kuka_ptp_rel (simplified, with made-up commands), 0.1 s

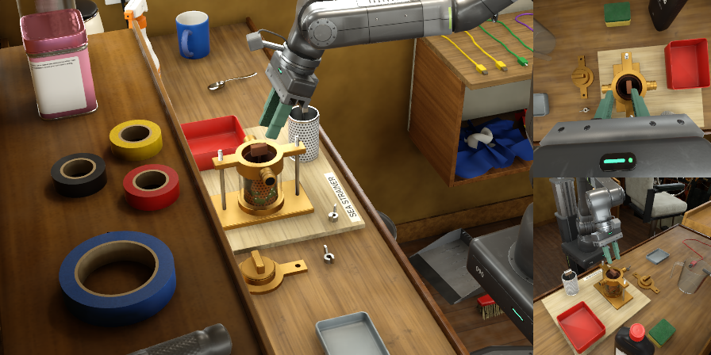R joints 21 20 76 7 61 -18, 548 -230 1102, 41 -4 -91, -10 -100 -1, 32. Torso joints 396. Base. Camera 1020 999 1959, -28 -75 -59, -93 37 -3

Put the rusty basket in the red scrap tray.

PTP_REL {A1 0.47, A2 0.31, A3 0.20, A4 0.25, A5 -0.44, A6 -0.61}
